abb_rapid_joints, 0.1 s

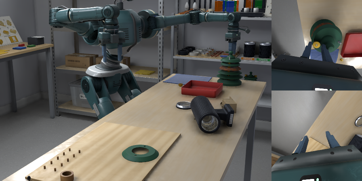R joints 134 67 -125 92 -74 95 -140, 442 -418 1005, 0 0 -100, 32 95 0, 60. L joints 104 61 -102 70 96 -92 -166, 513 467 935, 1 -1 -100, 11 -99 1, 32. Torso joints 317. Base. Camera 1707 -1484 1311, -70 67 -27, 69 72 -1
T_ROB_R: MoveAbsJ [133.6,66.9,-124.7,92.4,-74.1,95.4,-140.3], vmax, fine, tool0;
T_ROB_R: g_MoveTo 60.4;
T_ROB_L: MoveAbsJ [103.6,61.3,-101.6,69.9,96.4,-91.9,-165.5], vmax, fine, tool0;
T_ROB_L: g_MoveTo 32.1;
Set_torso [316.7];
Set_base [0.0,0.0,0.0];

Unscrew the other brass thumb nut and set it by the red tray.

T_ROB_R: MoveAbsJ [133.6,67.0,-124.7,92.4,-74.1,95.4,-140.3], vmax, fine, tool0;
T_ROB_L: MoveAbsJ [105.1,60.9,-104.2,69.6,97.3,-91.4,-141.6], vmax, fine, tool0;
T_ROB_L: g_MoveTo 28.9;
Set_base [0.1,0.0,0.0];
